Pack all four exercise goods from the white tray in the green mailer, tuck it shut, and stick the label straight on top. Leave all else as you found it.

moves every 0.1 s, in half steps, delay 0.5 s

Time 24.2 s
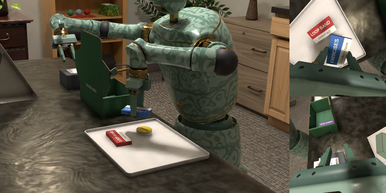C518 R418617746533571437411500453040e453594827 L498632623500600499529501596057e565577596

L454496600503464501500
L446498596503466501500
L444498595503466501500
L444500595503464501500
L447510592503466501500
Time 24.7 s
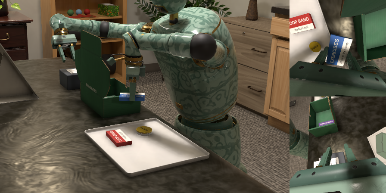C518 R418617746533571437411500453040e453594827 L492629651500600499495501600057e546566604

L451526584503470503500
L464560559503478503500
L480586531501488502500
L493586511
L499572504
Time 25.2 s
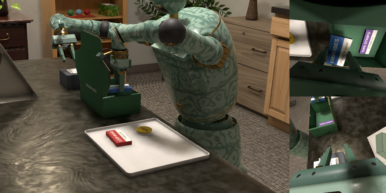C518 R418617746533571437411500453040e453594827 L478629676501600499463501593057e522559622

L501552502
L501534502
hold
L502502499
hold
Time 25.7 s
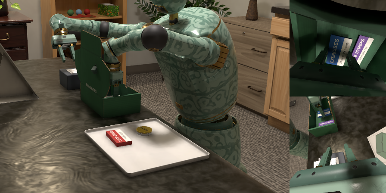C518 R418617746533571437411500454040e453594827 L473650684500600499453501589057e512569629

hold
L500498500
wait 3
L503500501500500500513
hold
hold
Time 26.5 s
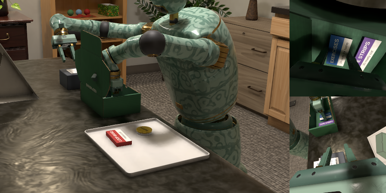C518 R418617746533571437411500454040e453594827 L472653684500600500454500589057e511572629

L500498500
L500490500
L502470499
L502448499500504500500
L503428501500512500500
L504418499500520500500
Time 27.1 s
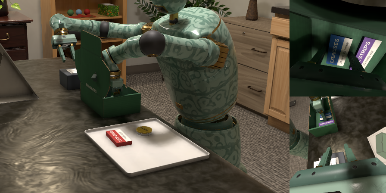C518 R418617746533571437411500454040e453594827 L472653684500600500454500589070e511572629

L506424492500530500500
L513438481500534500500
L523460466500536500500
L533478450499536498500
L540492440499536498500
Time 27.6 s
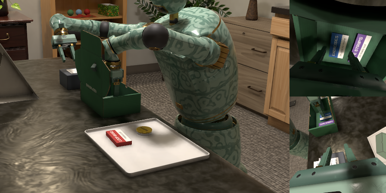C518 R418617746533571437411500454040e453594827 L473636684499600500464500593070e514563628

L542498433499536498500
L545500430497536499500
L545500430498536501500
L545500430500536500500
L543502430499534498500
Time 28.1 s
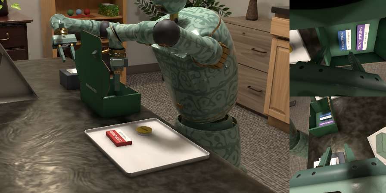C518 R418617746533571437411500454040e453594827 L480628671499600500498500600070e525562618

L537502430497536499500
L528504429497536499503
L517508428497536499500
L504512425499536498500
L492514425499534498500
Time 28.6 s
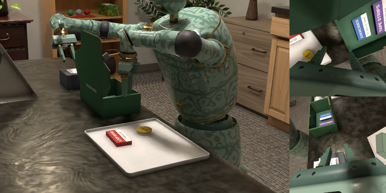C518 R418617746533571437411500454040e453594827 L492629652499600500531500595070e543569604

L483516424498534501506
L477518425498536501500
L477518425498536501503
L474518424498536501500
L474516424498536501504
